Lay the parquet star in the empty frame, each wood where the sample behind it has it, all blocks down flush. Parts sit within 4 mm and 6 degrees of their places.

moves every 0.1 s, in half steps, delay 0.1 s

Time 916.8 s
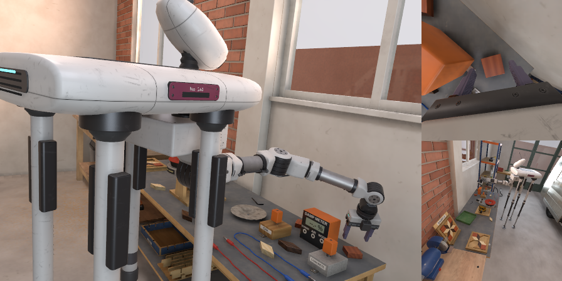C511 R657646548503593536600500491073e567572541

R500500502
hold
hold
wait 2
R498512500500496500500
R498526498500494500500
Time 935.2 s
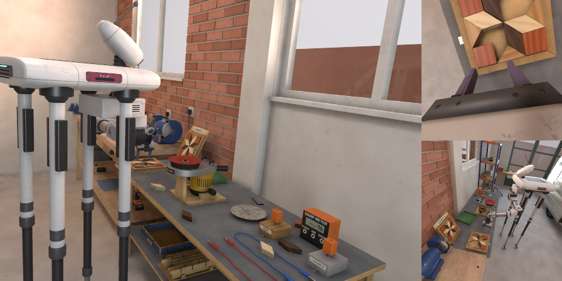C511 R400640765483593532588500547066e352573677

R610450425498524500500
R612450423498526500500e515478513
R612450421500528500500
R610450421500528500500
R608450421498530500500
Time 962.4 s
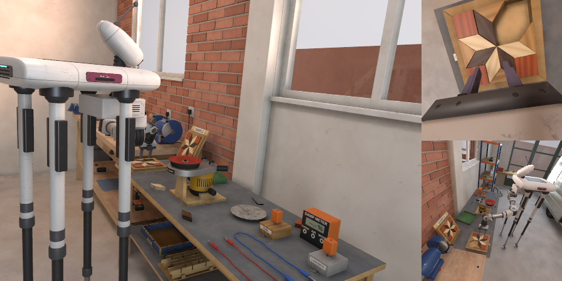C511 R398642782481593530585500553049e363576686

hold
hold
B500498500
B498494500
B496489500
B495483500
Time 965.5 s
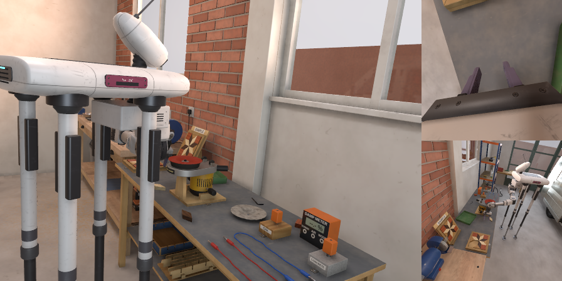C511 R433640727482594530585500552049e396575632

R581430448500520500500
R591422442500526500500
R593422440500528500500
R595420440498530500500
R597422441498534500500
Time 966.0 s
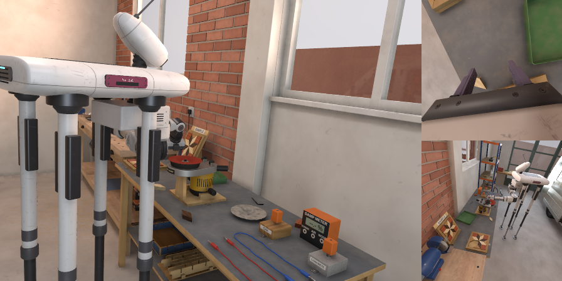C511 R454622713488593534594499535078e395565630

R599426439500536500500
R601432437500538500500
R605444435500542500500
R609456433500546500500
R614472429500550500500
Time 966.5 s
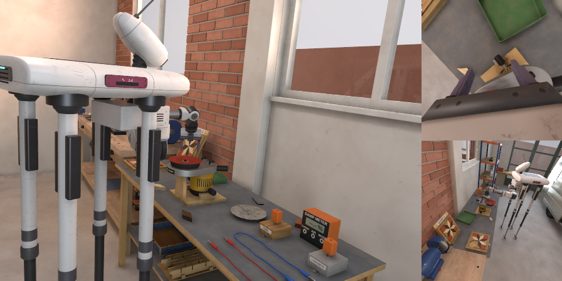C511 R480603697499593536600500502081e401555632

R618486428498552500500
R618496428498554500500
R618504426500554500500
R616510425500554498500e563520529
R618516426500556498500
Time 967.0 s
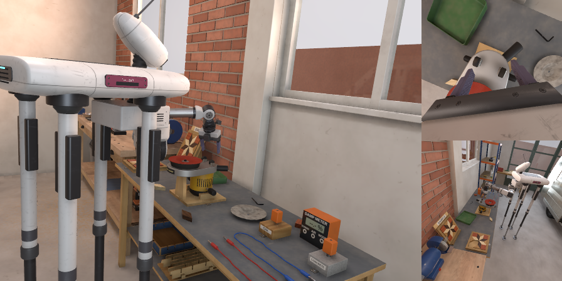C511 R511599678515593532590501456081e414553639

R616524425500556498500
R614530425500554500500
R612536425500554500500
R610542427500554498500
R608546429498552498500
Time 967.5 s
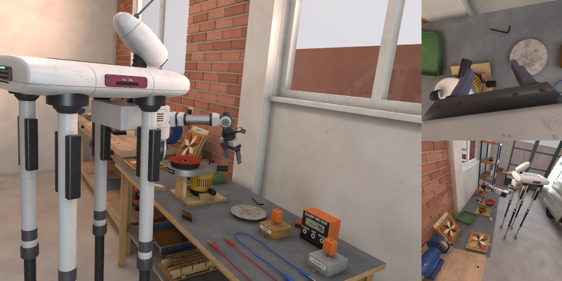C511 R542606658529593521557501418081e434559645

R608548427498550498500
R608548427500548498500
R606548429500548498500
R606548429500546498500
R606548429500544498500
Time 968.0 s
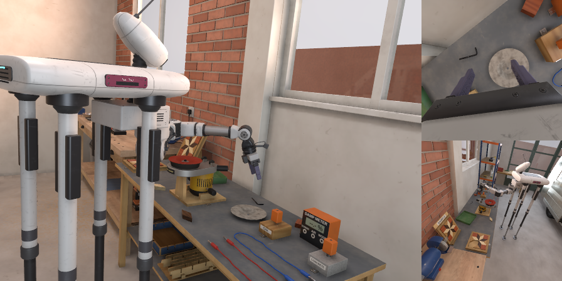C511 R570619638536593505514500401081e459568646

R606548429500542498500
R606548429500540498500
R606548429500536498500
R607548431500534498500
R607548431498532498500
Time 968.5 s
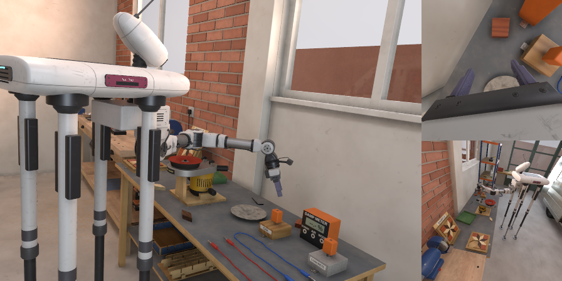C511 R598632619535593492476500403081e487576638

R601548433500528498500
R583546446500520498500
R560540463500512498500
R531526483
R510512496
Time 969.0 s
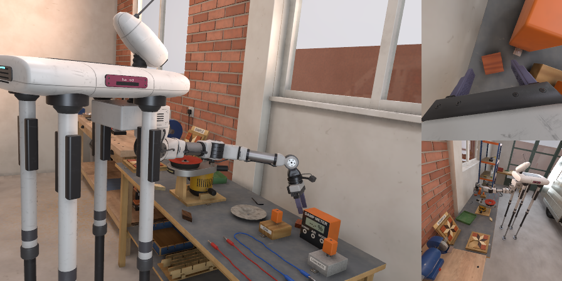C511 R621644603533593483455500411081e511584619

R502504504500500500500
R500500502
hold
hold
hold
hold
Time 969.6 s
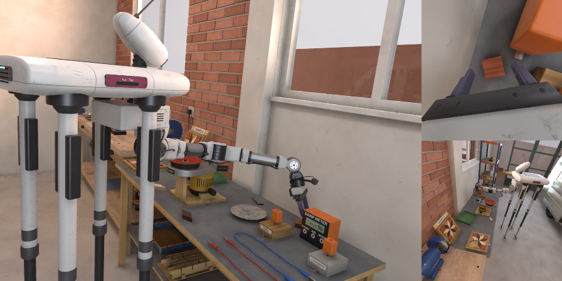C511 R622646603533593483454500411081e513584618

hold
R498500502
hold
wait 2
R498512502
R498526504500498500500
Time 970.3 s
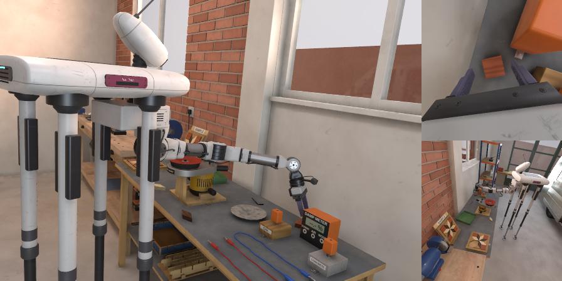C511 R622646603533593483454500411081e512584618

R496538504
R498540502
R498538502
R500530500
R500520500
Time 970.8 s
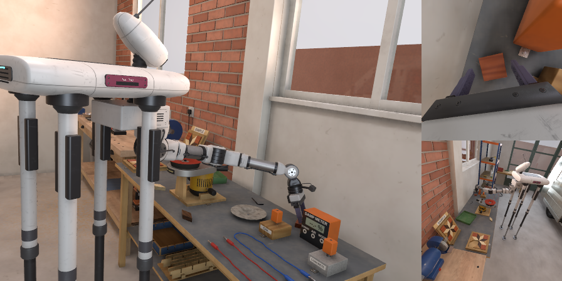C511 R621656604533593483455500411081e512589617

R500512500
hold
hold
R500500500500500500464
hold
hold
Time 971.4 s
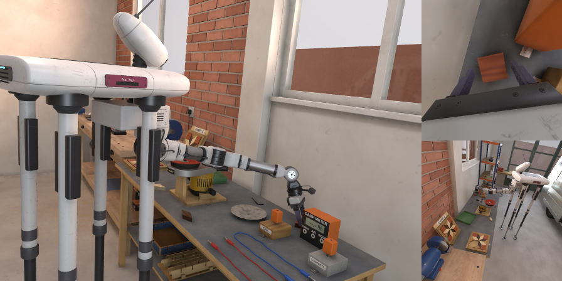C511 R621658604533593483455500411081e512590617

hold
hold
hold
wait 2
R500478500
R500452500
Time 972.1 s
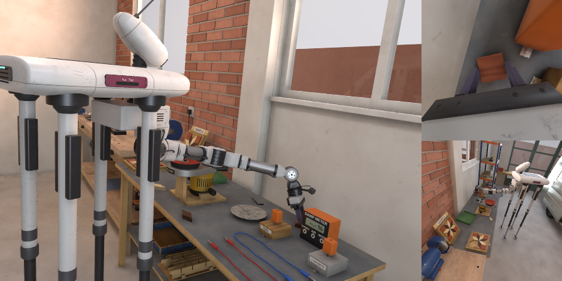C511 R621658604533593483455500411056e512590617

R500416500
R498392500
R498376500
R498374498
R500372498
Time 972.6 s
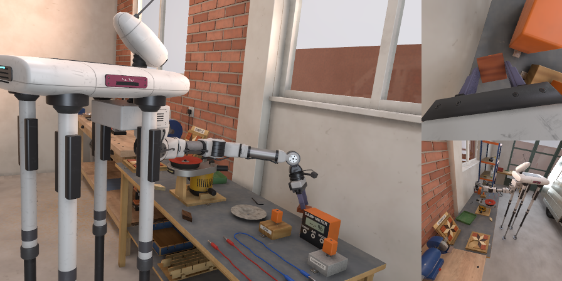C511 R621635604533593484455500411056e511579620

R500374500
R500376500
R500384500
R500410500
R500442500
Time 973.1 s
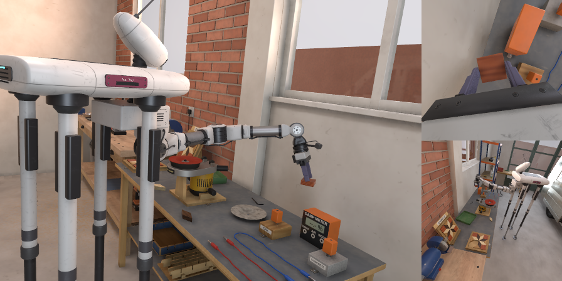C511 R621603604533593483455500411056e512562619

R500472500
hold
hold
hold
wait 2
B500502500
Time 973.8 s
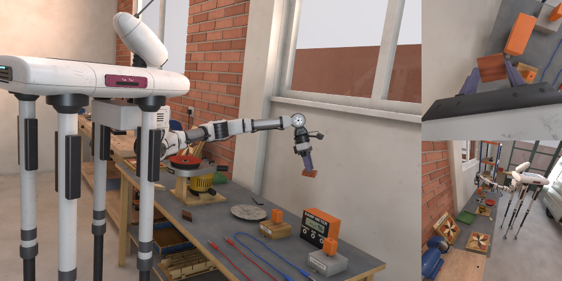C511 R621595604533593483455500411056e513558617

B500504501
B500507501
B500510501
B500513502
B500516502
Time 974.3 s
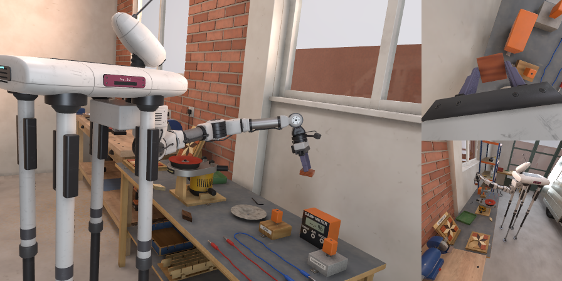C511 R619595606533593483456500410056e511558619

B500518503
B500521503
B500523504
B499526503
B499528504
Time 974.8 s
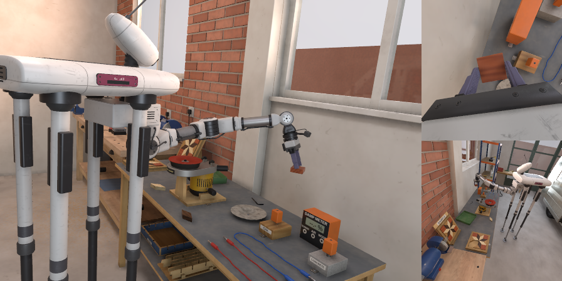C511 R610595616533593484457500410056e502558627

B500531504
B500533505
B500535505
B499537505
R500498500 B499538505
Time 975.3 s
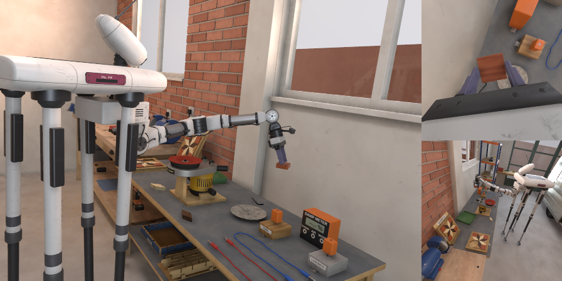C511 R595595631534593484458500409056e488558640

B499540506
B500541507
B500543506
B500544506
B499545506
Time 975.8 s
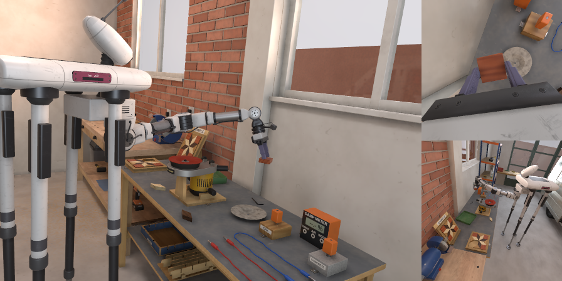C511 R576595650534593485460500408056e469558656

B499546507
B499546507
B500547507
B500547507
B499547506
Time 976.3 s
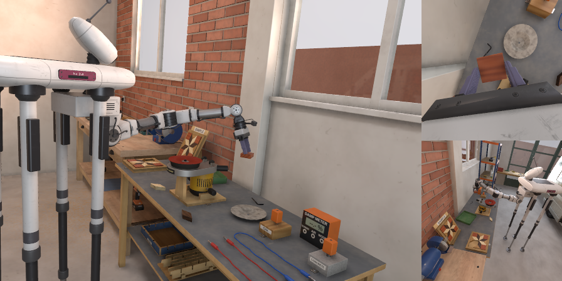C511 R554595670534593486462500407056e447558673

B499547506
B499547507
B500546507
B500545507
B499544506
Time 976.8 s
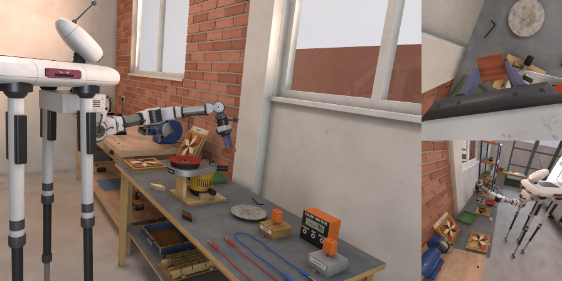C511 R532595690535593487465500406056e425558691

B499544506
B499543506
B500541506
B500539506
B500538505
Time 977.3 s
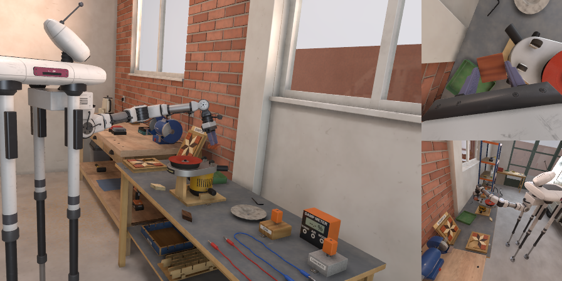C511 R511595708535593487467500406056e404558706

B499536505
B499534505
B499532505
B500530504
B500528504
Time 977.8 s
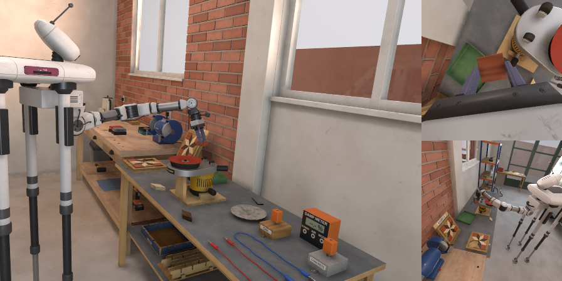C511 R494595722535593488469500405056e386558718

B500525504
B500522503
B500520503
B500517502
B500515502
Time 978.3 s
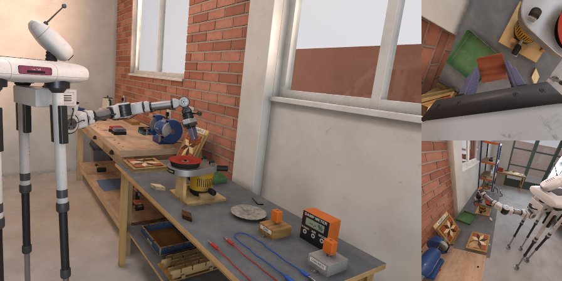C511 R482595731535593489470500405056e374558727

B500512502
B500509502
B500506501
hold
hold
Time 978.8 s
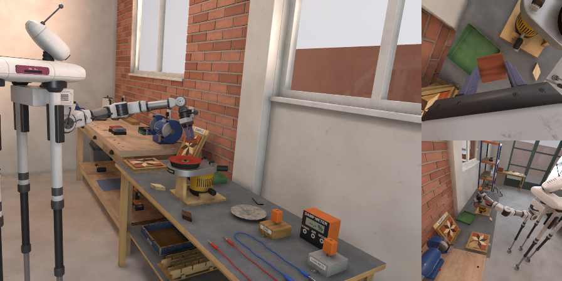C511 R477595735535593489470500405056e368558731

R498500502
R485502517500498500500
R466502538500494500500
R443508565500486500500
R424514582500480500500
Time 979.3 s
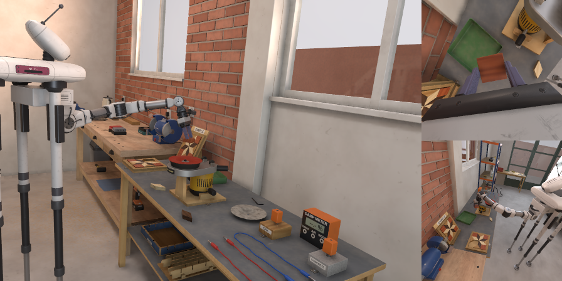C511 R473595740536593490473500404056e365558733

R415522594500476500500
R415528596500472500500
R415536596498470502500
R415538594498468502500
R417542594500466500500
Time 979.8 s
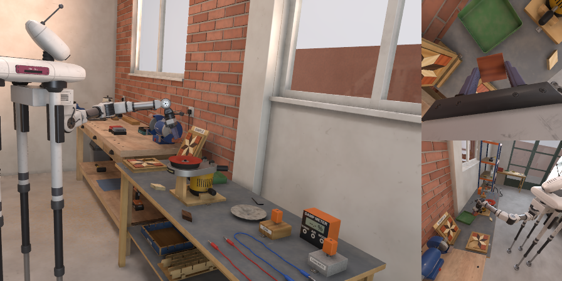C511 R450602765537593498497499400056e343561745

R417546592502466500500
R420552590500468500500
R422556588500468502500
R422560588500470502500
R424564586500472500500
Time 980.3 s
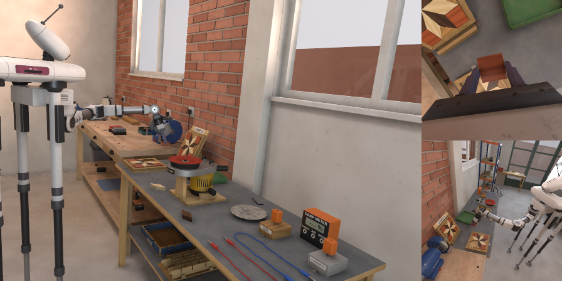C511 R429616789535593510527500404056e325567750

R424566584500474500500
R426570583502474500500
R428572581502478500500
R432574577500482500500
R443572563500486500500
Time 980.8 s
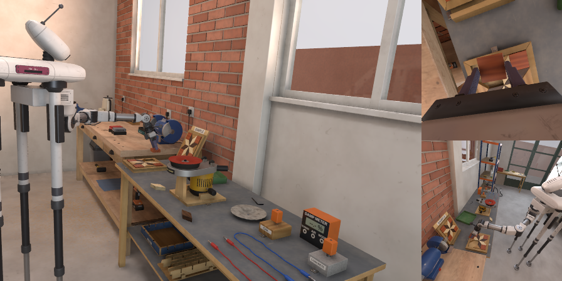C511 R409634811533593517548500412056e315575751

R460564544502492500500
R481542523502496500500
R494518508
R500506500
hold
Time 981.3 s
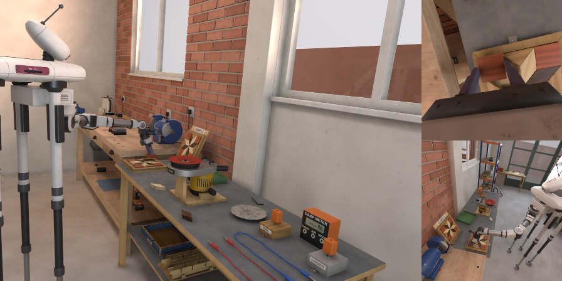C511 R402646819531593520553500415056e313582750

hold
hold
R500508500
R498518500498500500500
R498526500
R498528500
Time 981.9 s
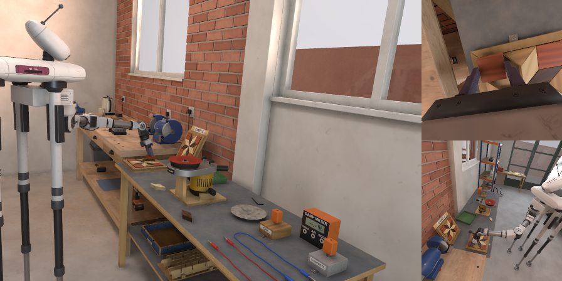C511 R402648819531593519553500415056e314583750

R500530498
R500526500
R500518502
R500510500500500500510
hold
